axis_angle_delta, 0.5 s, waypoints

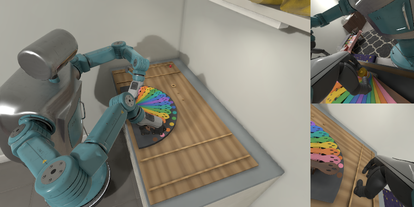R 559 -169 123, 0 0 -100, 100 0 0, 13, tips 17 27 107, 17 67 108, 6 43 74. L 465 81 72, 0 1 -100, 34 94 1, 16, tips 18 -25 106, 17 -68 108, 7 -44 64. Base. Camera 538 -632 719, 5 74 -67, 100 -6 1

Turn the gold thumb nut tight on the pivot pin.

right position: 0.0 0.0 0.0; thumb: 0.0 0.0 0.0; index: 0.0 0.0 0.0; middle: 0.0 0.0 0.0
left position: 0.0 0.3 0.0; rotation: 0.00 0.00 1.00 52.5; gripper: 1.6; thumb: -0.1 -0.2 0.0; index: 0.0 0.1 -0.1; middle: 0.0 0.0 1.1
base: 0.0 0.0 0.0
